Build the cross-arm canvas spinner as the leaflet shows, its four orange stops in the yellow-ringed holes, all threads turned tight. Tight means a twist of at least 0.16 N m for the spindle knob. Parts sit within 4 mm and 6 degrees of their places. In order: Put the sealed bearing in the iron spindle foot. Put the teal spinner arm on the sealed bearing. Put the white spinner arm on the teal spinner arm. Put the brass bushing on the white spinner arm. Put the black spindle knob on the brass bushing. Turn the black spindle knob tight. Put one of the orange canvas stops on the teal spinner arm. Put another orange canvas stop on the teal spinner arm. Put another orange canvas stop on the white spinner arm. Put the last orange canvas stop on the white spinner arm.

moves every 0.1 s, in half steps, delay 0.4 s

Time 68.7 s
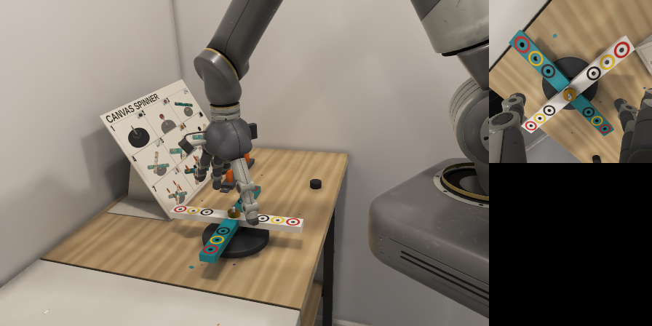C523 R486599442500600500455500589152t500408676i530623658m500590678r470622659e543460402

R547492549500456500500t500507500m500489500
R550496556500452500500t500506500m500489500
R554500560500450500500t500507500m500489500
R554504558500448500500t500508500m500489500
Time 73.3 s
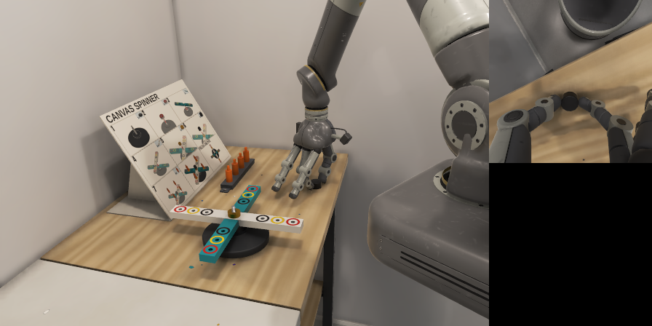C523 R541620501500600500425500434029t500472676i530625657m500524679r470625657e564473446

Ri500492506m500473489r500492506
Ri500492506r500492506
Ri500492505r500492505
R500498500i500492505r500492505
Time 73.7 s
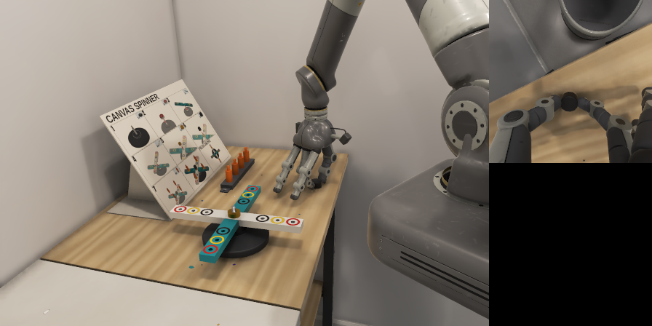C523 R541620501501600500425500434025t500472675i530619662m500521677r470619662e564473446

R500488500i500493504r500493504
R498472498500498500500i500493504r500493504
R492454489500490500500
R481440479500478500500
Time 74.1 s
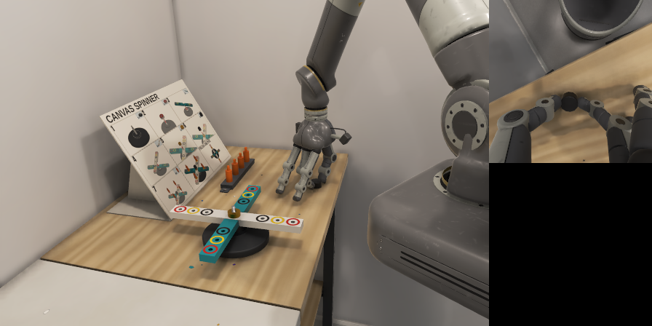C523 R541620501501600500425500434025t500473675i530609669m500521677r470609669e564473446

R465438463500462500500i500497501r500497501
R453444447500446500500
R444454439500436500500i500497501r500498501
R441464435498434500500i500497501r500497501
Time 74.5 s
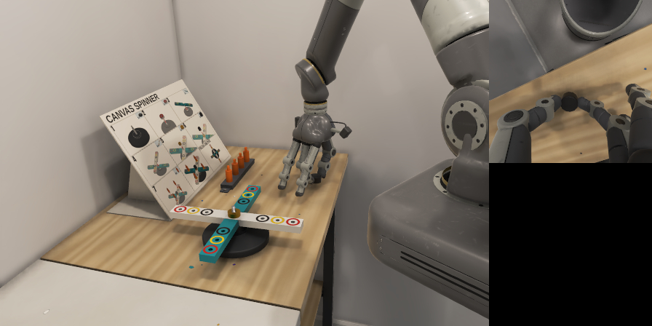C523 R540615500500600500427500431025t500473675i530601674m500521677r470600674e565469442

R439472434498432500500
R439478434498432500500
R439482434500432500500
R441486435500432500500
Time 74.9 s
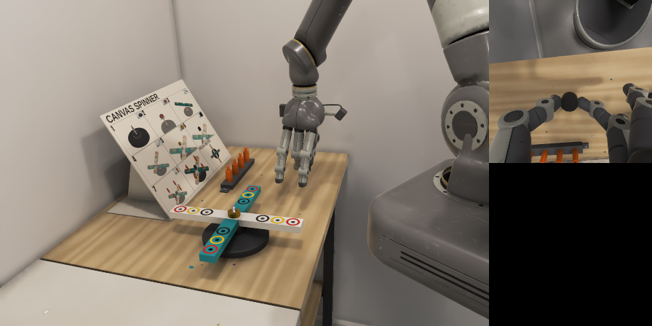C523 R530602490500600501459501409025t500473675i530597675m500521677r470597675e567462431

R439488434500432500500
R441490435498432500500e484496484
R448494442498442500500
R455496451500450500500
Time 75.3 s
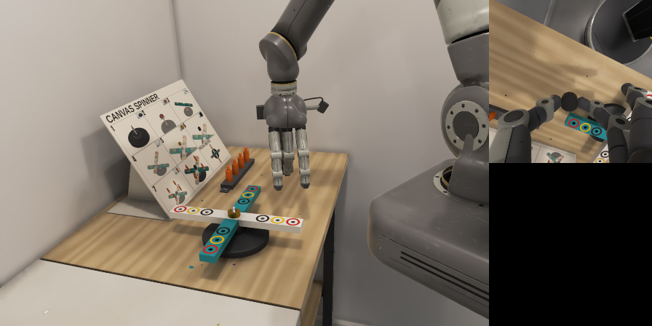C523 R517597475500600501510501401025t500473675i530595676m500521677r470594676e567459425

R460498456500454500500e503506519
R460500456498454502500e518514545
R458502455498452502500e522524560
R458502453500452500500e520534570
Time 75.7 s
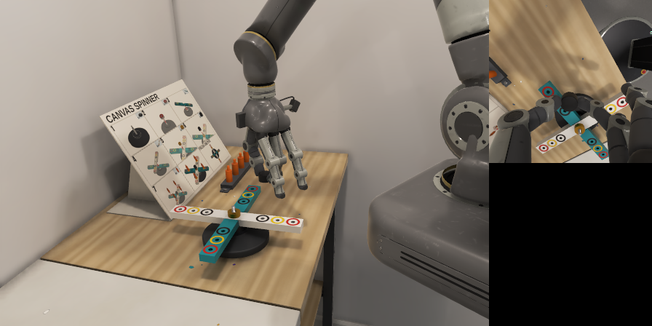C523 R504595461501600501557500418025t500473675i530595676m500521677r470595676e564458421

R458504455500454500500e517542575
R463504462498462502500e511546574
R475506474498474502500e506538557
R486506486500484502500e501526535
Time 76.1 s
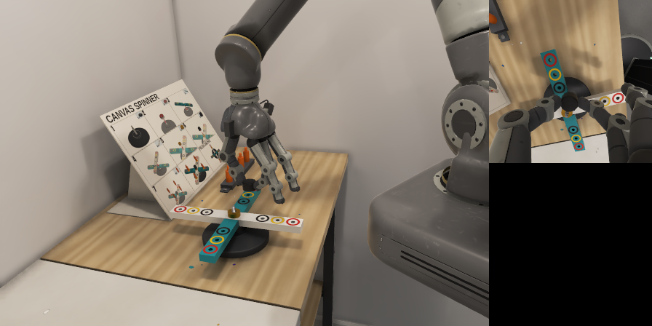C523 R495595451500600501583500444025t500473675i530595676m500521677r470595676e566461429

R493504493e500512516
R498502498e499504504
hold
hold
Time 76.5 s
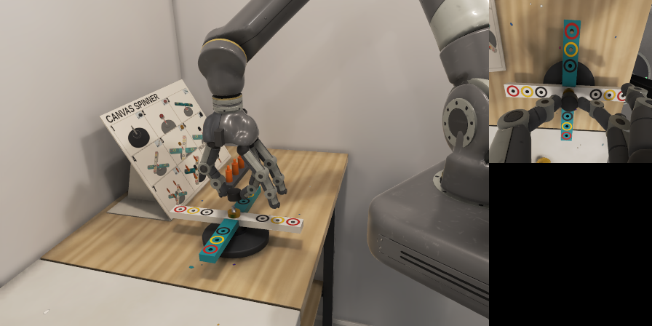C523 R488596443500600500595500470025t500473675i530595676m500521677r470595676e568469443

R502506500
R504514501
R502516500
R500512500
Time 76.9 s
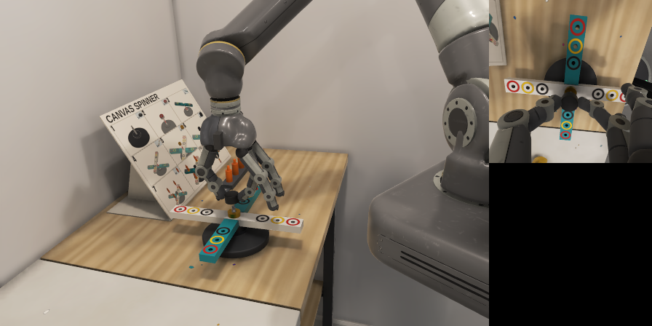C523 R487596442499600501596501473025t500473675i530595676m500521677r470595676e568471445

R500510500
R500508500
R500504500
hold
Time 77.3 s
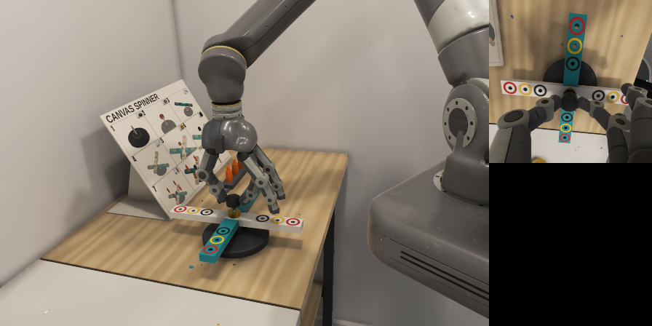C523 R487599442499600500596501473025t500473675i530595676m500521677r470595676e568472446

hold
R500502500t500516495m500478492
R500506500500504500500t500514496m500481493
R500504500500530500500t500513496m500482494
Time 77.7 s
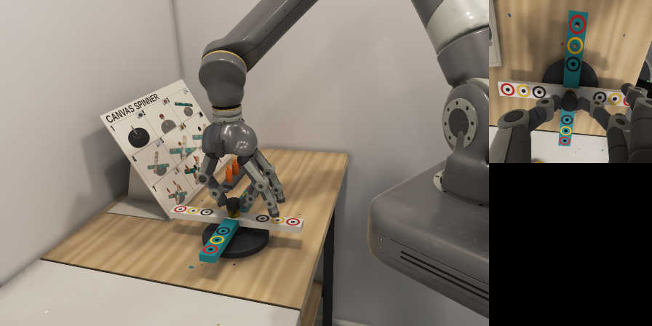C523 R487600442499600500596501472025t500473675i530595676m500521677r470595676e567473447

R500502498500560498500t500512496m500484494
R500500498500584498500t500511497
R500500498500598500500t500510497m500485495
R500500498500604500500m500485495
R500500498500604500500m500486495
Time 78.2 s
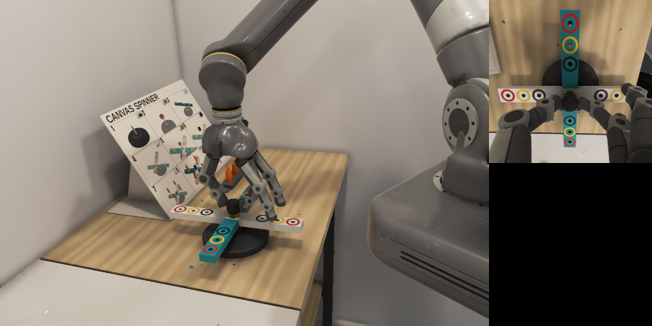C523 R487601442500600501590501457026t500473675i530595676m500522678r470595676e566472446

R500500498500606500500t500509497
R500500498500606500500e485490478
R498500500500606500500
R498502500500608500500
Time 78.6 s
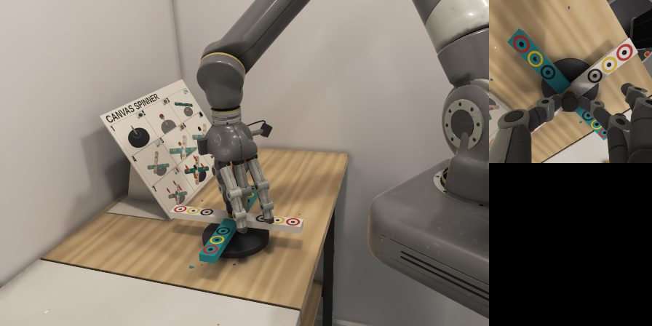C523 R487601442500600501537500407026t500473675i530595676m500522678r470595676e563469440

R498500500500610500500
R498500500500610500500
R500500502500610500500
R500500502500608500500
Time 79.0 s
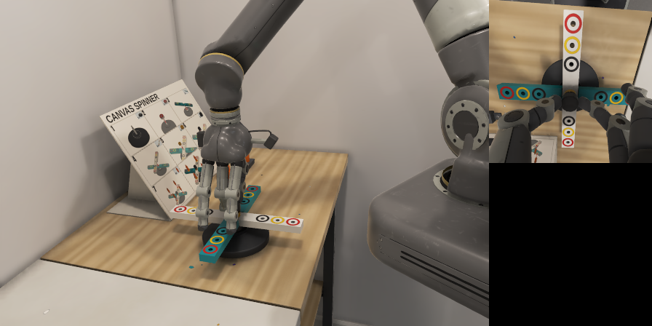C523 R487601442501600500458501409026t500473675i530595676m500522678r470595676e559466434

R500502502500608500500
R500500502500610500500
R500500502500610500500
R500502502500610500500
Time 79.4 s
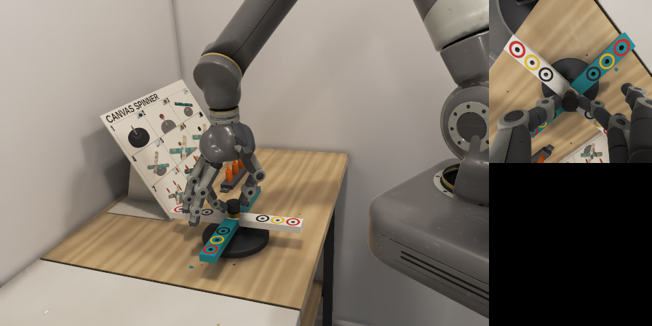C523 R486601442501600500404501471026t500473675i530595676m500523678r470595676e555463428

R502500502500610502500
R502500502500610500500
R502500502500610500500e491498480
R502502502500610500500
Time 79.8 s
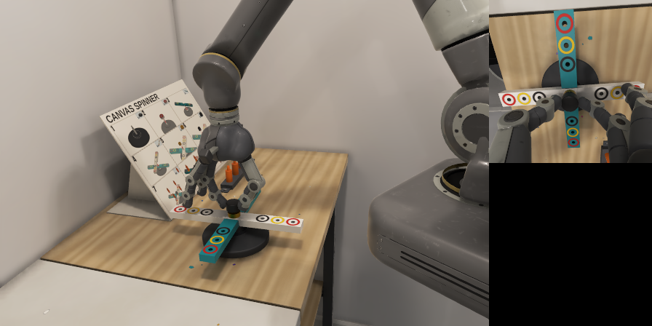C523 R486601442501600499415501553026t500473675i530595676m500522678r470595676e552462422

R504500501502610500500
R502500500502610500500
R502502500500610500500
R504500501500610500500
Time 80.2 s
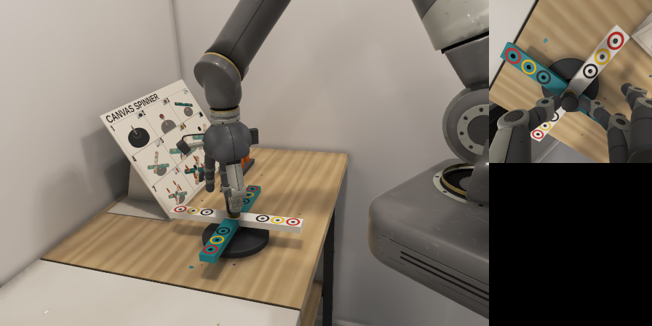C523 R486601442499600499483501599026t500473675i530595676m500522678r470595676e550461417

R504500501500608500500
R502502498500606500500
R502500498500606500500
R502500498500608498500t500509498m500487496
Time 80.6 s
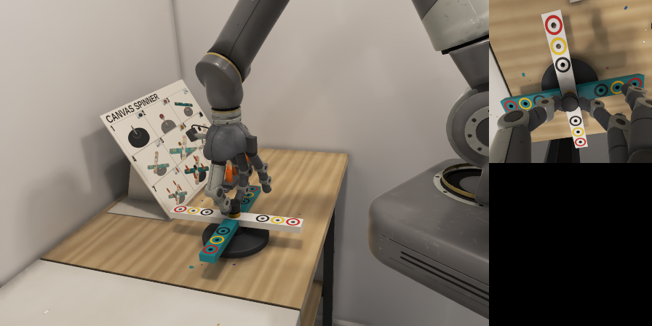C523 R486601443499600500563501578026t500473675i530595676m500522678r470595676e547460411

R502502498500600498500t500504499m500494498e486502482
R502502498500588500500t500500499m500501500
R502500498500560500500t500498500m500502500
Rt500497500m500503500
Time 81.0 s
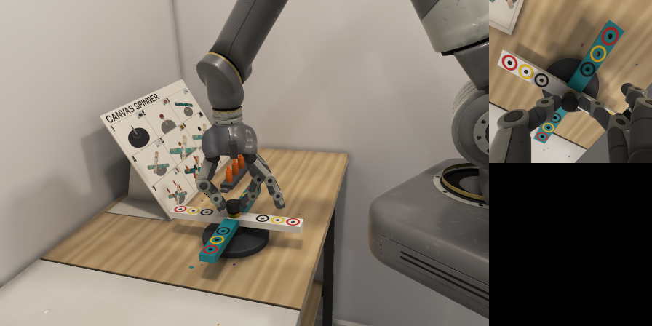C523 R487601442499600500600501506026t500473675i530595676m500522678r470595676e544460406

R500502502500484500500
R500500502500450500500
R500500502500422500500
R498498502500402500500i500504498m500502500r500504498
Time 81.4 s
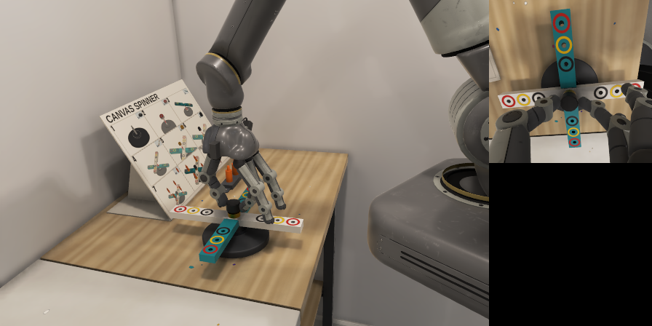C523 R487601442500600500588500453030t500470675i530595676m500524678r470595676e542460402

R498500502500394500500t500501500i500515492m500503500r500515492
R498500502500390500500i500517491r500520489
R498500500500390500500t500500501i500516490r500519488
R500500500500390500500i500515489r500515489
